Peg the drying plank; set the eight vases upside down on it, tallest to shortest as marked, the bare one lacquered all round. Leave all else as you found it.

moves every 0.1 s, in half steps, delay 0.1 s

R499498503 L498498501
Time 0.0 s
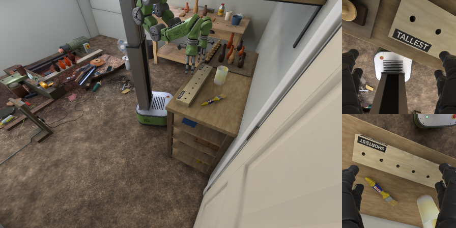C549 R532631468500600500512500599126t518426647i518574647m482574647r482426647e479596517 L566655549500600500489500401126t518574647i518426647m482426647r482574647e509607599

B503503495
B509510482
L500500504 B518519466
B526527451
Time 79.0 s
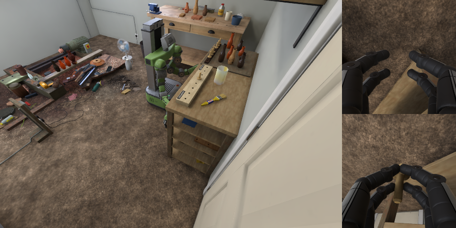C549 R494826488490592461593523528000t519495646i518508646m482513647r482487647e481796581 L613822697500600500600500502031t518523646i518477646m482477646r482523647e540784690

R510484506499506487500 L502496503500502500500
R506492503 L502498503
hold
R500498500
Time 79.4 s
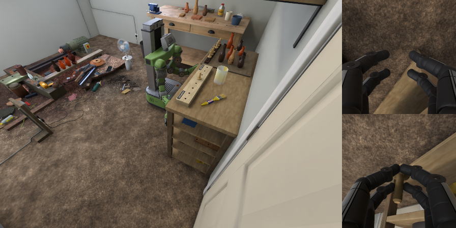C549 R497823489497592461597512523000t519495646i518508646m482513647r482487647e480795582 L613821698500600500600500501031t518523646i518477646m482477646r482523647e541783690

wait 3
L500498500
R500494500 L500494500
R500486500e499488498 L500486500e497490499
R500480500e500478500 L498480501e497482499
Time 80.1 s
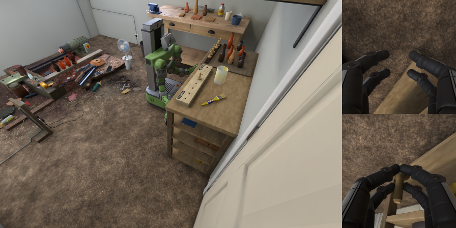C549 R497822489497592461597513523000t519495646i518508646m482513647r482487647e480795582 L613821698500600500600500501031t518523646i518477646m482477646r482523647e541783690

R498474501e500472500 L500474500e497476499
R498468501e500468500 L500470500e497470499
R500462500e499464498 L500462500e497464499
R500456500e501460497 L498456501e500460500
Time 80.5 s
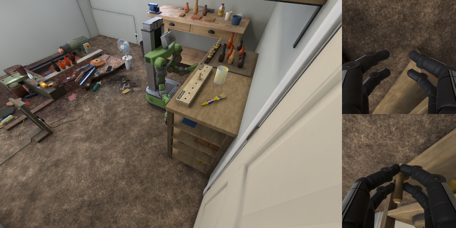C549 R497816489497592461597513523000t519495646i518508646m482513647r482487647e480790582 L613815698500600500600500501031t518523646i518477646m482477646r482523647e541777690

R500452500e501458497 L498452501e500456500
R500448500e501456497 L500450500e500452500
R500452500e499454498 L500452500e500454500
R498456501e500456500 L500456500e500456500
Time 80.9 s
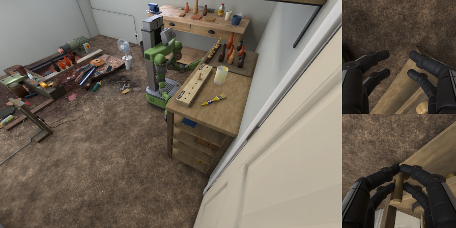C549 R497806489497592461596513523000t519495646i518508646m482513647r482487647e481780581 L613805698500600500600500501031t518523646i518477646m482477646r482523647e541767690

R498456501e500456500 L500456500e500456500
R500456500e500456500 L500456500e498458501
R500458500e500456500 L500456500e498458501
R500456500e500456500 L500454500e500456500
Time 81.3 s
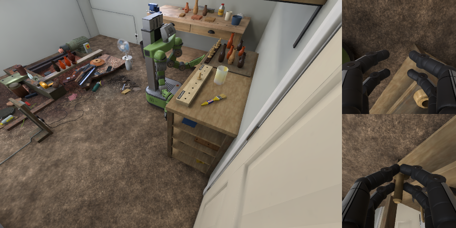C549 R497796489497592461597513523000t519495646i518508646m482513647r482487647e481770581 L613795698500600500600500501031t518523646i518477646m482477646r482523647e541758690

R498454501e499456498 L498454501e500456500
R498456501e500458500 L499458503e497458499
R500456500e500458500 L501458502e498458501
R500454500e499456498 L500454500e500458500
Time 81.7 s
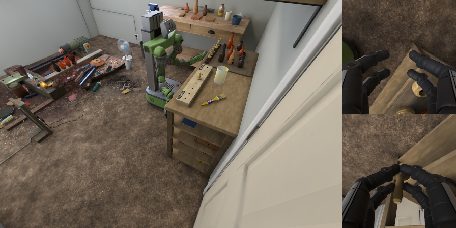C549 R497787489497592461596513523000t519495646i518508646m482513647r482487647e480761581 L613786698500600500600500501031t518523646i518477646m482477646r482523647e541748690

R501456502e500458500 L500456500e497460499
R499460503e500460500 L500460500e497460499
R498462501e500460500 L498462501e497462499
R500460500e500460500 L498462501e497462499
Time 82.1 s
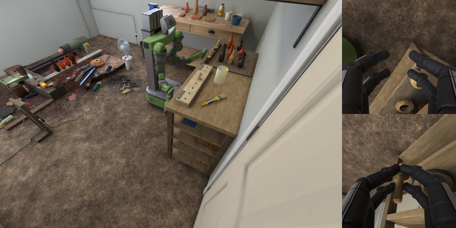C549 R497777489497592461597513523000t519495646i518508646m482513647r482487647e480752581 L613776698500600500600500501031t518523646i518477646m482477646r482523647e541739690

R500456500e501458497 L500456500e500460500
R500456500e499458498 L500456500e500458500
R498458501e500458500 L500458500e497460499
R498460501e500460500 L498462501e497462499
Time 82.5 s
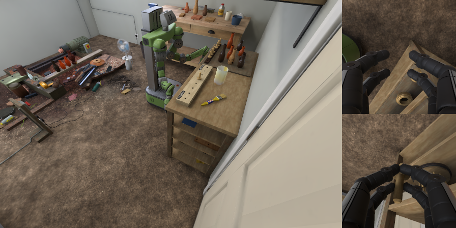C549 R497768489497592461597513523000t519495646i518508646m482513647r482487647e481742581 L613767698500600500600500501031t518523646i518477646m482477646r482523647e541730690

R500458500e499460498 L498458501e498460501
R500458500e499460498 L498458501e500460500
R498460501e500460500 L500460500e500462500
R498462501e500460500 L501462502e500462500
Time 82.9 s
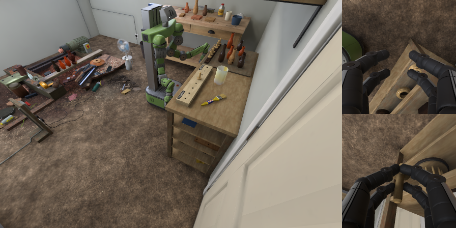C549 R497760489497592461597513523000t519495646i518508646m482513647r482487647e481734581 L613758698500600500600500501031t518523646i518477646m482477646r482523647e541721690

R500458500e499460498 L501460502e500460500
R500460500e500460500 L498460501e497462499
R498460501e500460500 L498460501e497462499
R498458501e500460500 L498458501e497460499
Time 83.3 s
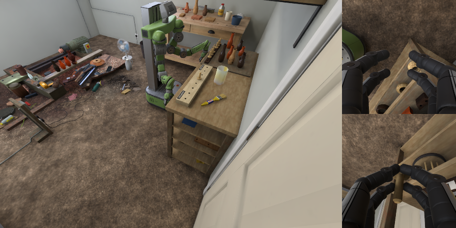C549 R497751489497592461597513523000t519495646i518508646m482513647r482487647e481725581 L613750698500600500600500501031t518523646i518477646m482477646r482523647e541712690

R498458501e499460498 L500458500e500460500
R500460500i500496499e500462500 L500460500e500462500
R500462500t500503499e500462500 L500462500e500464500
R501460502e499462498 L498462501e497462499
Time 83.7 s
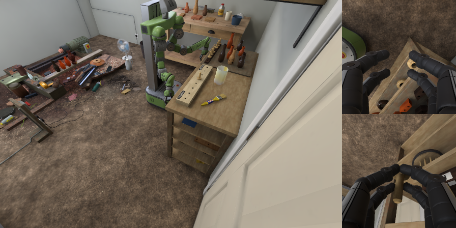C549 R497742489497592461597513523000t519495646i518508646m482513647r482487647e480716581 L613741698500600500600500501031t518523646i518477646m482477646r482523647e541703690

R499460503e500462500 L498462501e497462499
R498460501e500462500 L498462501e500462500
R498462501e499462498 L500462500e500464500
R500462500e499462498 L501462502e500464500
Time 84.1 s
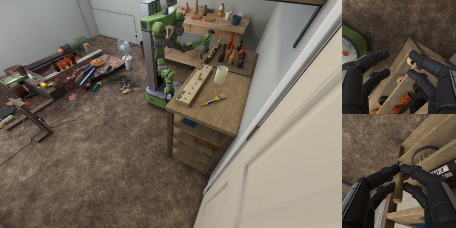C549 R497734489497592461597513523000t519496646i518508646m482513647r482487647e480708581 L613733698500600500600500501031t518523646i518477646m482477646r482523647e541695690

R500462500e499462498 L499462503e500464500
R498464501e500464500 L498464501e497466499
R498470501e498468501 L498470501e497470499
R498478501t500502499e499472503 L500478500e497474499
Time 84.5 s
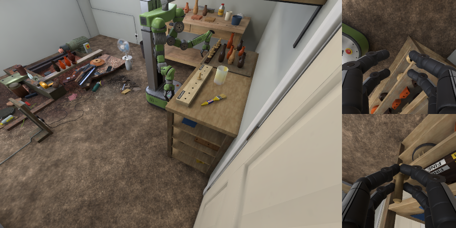C549 R497726489497592461597513523000t519496646i518508646m482513647r482487647e480700581 L613725698500600500600500501031t518523646i518477646m482477646r482523647e541687690

R498484501e498480501 L500484500e497482499
R498490501e500490500 L498490501e497492499
Ri500497499
hold
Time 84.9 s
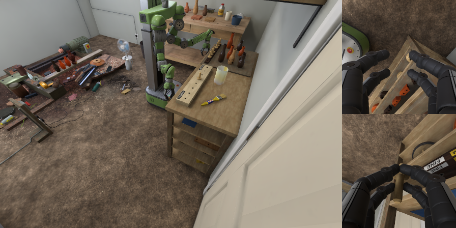C549 R497723489497592461596513523000t519495646i518508646m482513647r482487647e480695582 L613721698500600500600500501031t518523646i518477646m482477646r482523647e541683690

hold
R499496503e500498500 Le499498498
R501492502e500492500 L500492500e499492498
R500484500e500484500 L500482500e499486498
R498474501e500476500 L500474500e497478499
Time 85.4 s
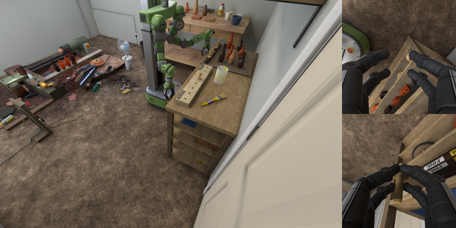C549 R497722489497592461597513523000t519495646i518508646m482513647r482487647e480695582 L613721698500600500600500501031t518523646i518477646m482477646r482523647e541682690

R498468501e501472497 L499468503e497470499
R498460501e500468496 L499462503e500466500
R498458501e500466496 L498460501e500464500
R500458500e501464497 L498460501e500464500
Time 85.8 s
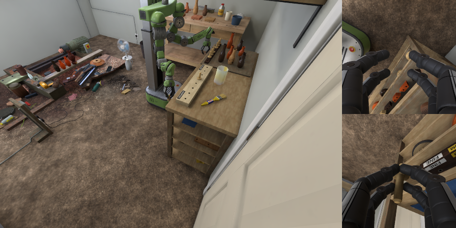C549 R497715489497592461597513523000t519495646i518508646m482513647r482487647e480689581 L613714698500600500600500501031t518523646i518477646m482477646r482523647e541676690

R500464500e499464498 L498462501e500464500
R498464501e500464500 L500464500e500464500
R498462501e499464498 L500462500e500464500
R498462501e499464498 L498464501e500466500
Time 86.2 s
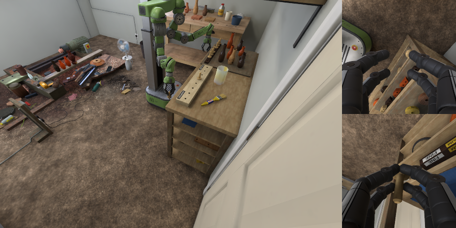C549 R497707489497592461597513523000t519495646i518508646m482513647r482487647e480681581 L613706698500600500600500501031t518523646i518477646m482477646r482523647e541668690

R498464501e500464500 L498466501e497466499
R499466503e500464500 L498466501e497466499
R501464502e500464500 L498464501e500466500
R500462500e501464497 L499462503e500464500
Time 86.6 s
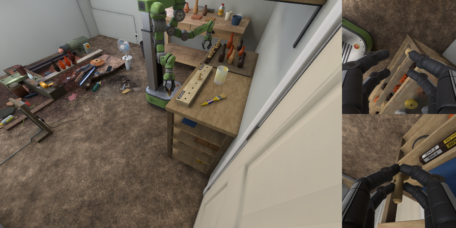C549 R497699489497592461597513523000t519495646i518508646m482513647r482487647e480673581 L613698698500600500600500501031t518523646i518477646m482477646r482523647e541660690

R498462501e501464497 L501462502e500464500
R498466501i500496499e500466500 L500466500e500466500
R498464501t500503499e500466500 L498466501e497466499
R498462501e499464498 L498462501e497464499
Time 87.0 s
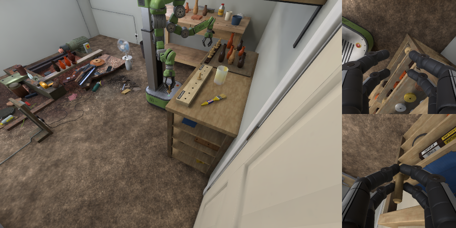C549 R497691489497592461597513523000t519495646i518508646m482513647r482487647e480665581 L613690698500600500600500501031t518523646i518477646m482477646r482523647e541652690

R498464501e500464500 L498464501e500466500
R498464501e500466500 L498464501e500466500
R499464503e499466498 L498466501e500468500
R500466500e500468500 L498468501e500468500
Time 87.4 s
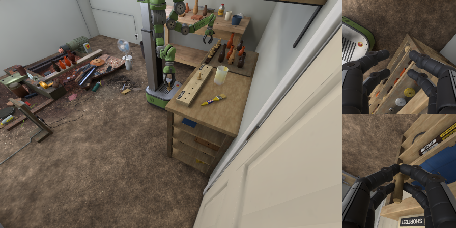C549 R497684489497592461597513523000t519495646i518508646m482513647r482487647e480658581 L613682698500600500600500501031t518523646i518477646m482477646r482523647e541645690

R500466500e499466498 L498466501e500466500
R498466501e500466500 L498466501e500466500
R498466501e500466500 L498464501e500466500
R499464503e499466498 L499464503e500466500
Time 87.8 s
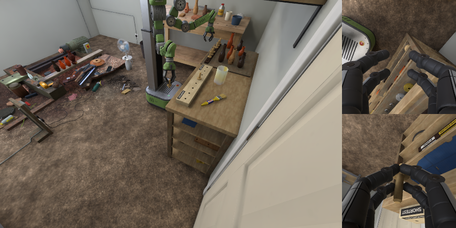C549 R497676489497592461597513523000t519495646i518508646m482513647r482487647e480650581 L613675698500600500600500501031t518523646i518477646m482477646r482523647e541637690

R499464503e500466500 L501466502e500468500
R498466501e500466500 L500466500e500468500
R498466501e499466498 L498466501e497466499
R498466501e499466498 L498466501e497466499
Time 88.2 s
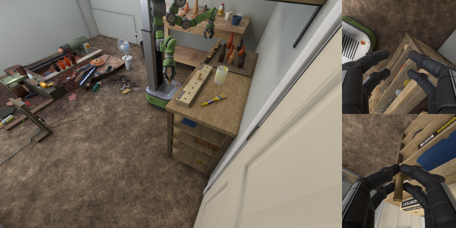C549 R497669489497592461597513523000t519495646i518508646m482513647r482487647e480643581 L613667698500600500600500501031t518523646i518477646m482477646r482523647e541630690

R498466501t500502499e500468500 L498466501e500468500
R498468501e499468498 L498468501e500470500
R498466501e501468497 L498466501e500468500
R498466501e499468498 L498468501e500468500
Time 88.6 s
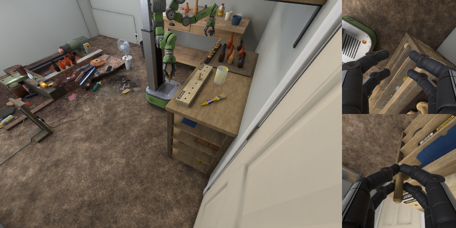C549 R497662489497592461597513523000t519495646i518508646m482513647r482487647e480636581 L613660698500600500600500501031t518523646i518477646m482477646r482523647e541623690

R498468501e500468500 L498470501e500470500
R499468503e500468500 L499468503e500470500
R499468503e500468500 L499466503e500468500
R498466501e499468498 L498466501e500468500
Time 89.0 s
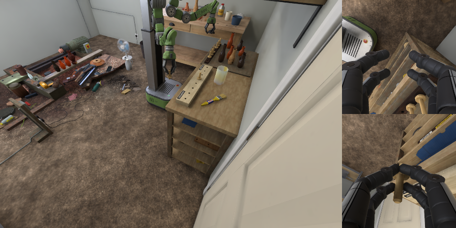C549 R497655489497592461597513523000t519495646i518508646m482513647r482487647e480628581 L613653698500600500600500501031t518523646i518477646m482477646r482523647e541616690

R498468501e501468497 L498468501e499470498
R498472501e500470500 L498474501e497474499
R498480501e499474503 L498480501e497478499
R498488501i500497499e499482503 L498488501e497486499
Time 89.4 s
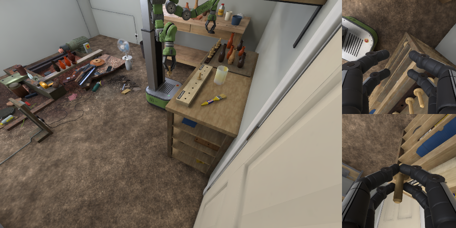C549 R497648489497592461597513523000t519495646i518508646m482513647r482487647e480622581 L613647698500600500600500501031t518523646i518477646m482477646r482523647e541609690

Re500494500
hold
hold
hold
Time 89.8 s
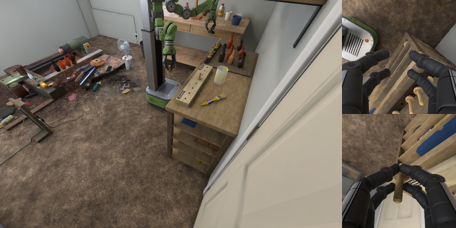C549 R497647489497592461597513523000t519495646i518508646m482513647r482487647e480620582 L613646698500600500600500501031t518523646i518477646m482477646r482523647e541607690

hold
B502498500
B509490500
B519479500
